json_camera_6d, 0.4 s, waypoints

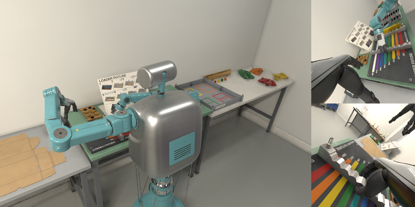R -304 164 1554, -8 87 49, -82 22 -52, 30, tips 15 24 124, 24 69 126, 7 69 125. L -506 70 1306, -5 86 50, -18 49 -85, 96, tips 15 12 123, 21 -106 124, 4 -106 125. Base. Camera 970, 5 -86 -50
{"right": {"position": [-0.304, 0.164, 1.554], "rotation": [0.560, 0.450, -0.696, -0.824, 0.218, -0.522], "gripper": 0.030, "thumb": [0.015, 0.024, 0.124], "index": [0.024, 0.069, 0.126], "middle": [0.007, 0.069, 0.125]}, "left": {"position": [-0.506, 0.070, 1.306], "rotation": [0.983, 0.135, -0.128, -0.178, 0.489, -0.854], "gripper": 0.096, "thumb": [0.015, 0.012, 0.123], "index": [0.021, -0.106, 0.124], "middle": [0.004, -0.106, 0.125]}, "base": [0.000, 0.000, 0.000]}

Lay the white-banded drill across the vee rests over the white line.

{"right": {"position": [-0.281, 0.128, 1.550], "rotation": [0.501, 0.467, -0.729, -0.861, 0.188, -0.472], "gripper": 0.030, "thumb": [0.015, 0.023, 0.124], "index": [0.024, 0.069, 0.126], "middle": [0.007, 0.069, 0.125]}, "left": {"position": [-0.506, 0.070, 1.306], "rotation": [0.983, 0.135, -0.128, -0.178, 0.489, -0.854], "gripper": 0.096, "thumb": [0.015, 0.012, 0.123], "index": [0.021, -0.106, 0.124], "middle": [0.004, -0.106, 0.125]}, "base": [0.000, 0.000, 0.000]}
